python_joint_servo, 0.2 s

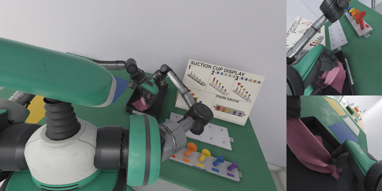R joints 84 59 -66 83 116 -78 -66, 553 -252 22, 1 6 -100, 8 99 6, 1, tips 15 35 125, 21 51 126, 4 52 126, -13 47 122, -28 49 109. L joints 116 -6 -90 79 111 -55 -15, 384 -266 111, 1 -1 -100, 13 99 0, 0, tips 14 -39 125, 22 -52 126, 4 -52 126, -13 -47 122, -28 -49 109. Torso joints 161. Base. Camera -124 -155 619, 74 -11 -67, -4 -99 11
right.servo_j([1.468, 1.036, -1.154, 1.446, 2.025, -1.364, -1.160])
right.gripper.move(0.001)
right.move_thumb(0.015, 0.035, 0.125)
right.move_index(0.021, 0.051, 0.126)
right.move_middle(0.004, 0.052, 0.126)
right.move_ring(-0.013, 0.047, 0.122)
right.move_little(-0.028, 0.049, 0.109)
left.servo_j([2.033, -0.105, -1.572, 1.384, 1.945, -0.952, -0.257])
left.gripper.move(0.000)
left.move_thumb(0.014, -0.039, 0.125)
left.move_index(0.022, -0.052, 0.126)
left.move_middle(0.004, -0.052, 0.126)
left.move_ring(-0.013, -0.047, 0.122)
left.move_little(-0.028, -0.049, 0.109)
torso.move(0.161)
base.move(0.000, 0.000, 0.000)

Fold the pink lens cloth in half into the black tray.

right.servo_j([1.463, 1.033, -1.156, 1.442, 2.027, -1.361, -1.165])
right.gripper.move(0.000)
right.move_thumb(0.017, 0.057, 0.118)
right.move_index(0.020, 0.040, 0.121)
right.move_middle(0.004, 0.045, 0.123)
left.servo_j([2.033, -0.105, -1.572, 1.381, 1.946, -0.953, -0.259])
left.move_thumb(0.017, -0.061, 0.117)
left.move_index(0.020, -0.040, 0.121)
left.move_middle(0.005, -0.047, 0.123)
